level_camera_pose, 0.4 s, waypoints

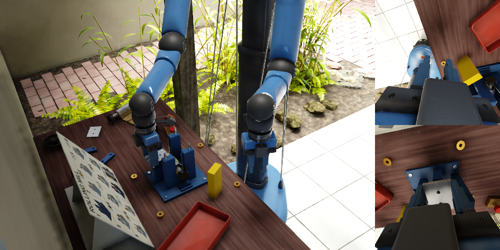R -186 844 959, 0 100 0, -49 0 87, 51. L 161 797 837, 0 100 0, -100 0 -4, 30. Base. Camera 1778, -4 60 80, 100 7 0
R454711490500600500451500587051 L540699459500600500400500496030 B500500500

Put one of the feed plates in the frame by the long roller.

R453716490500600500451500587041
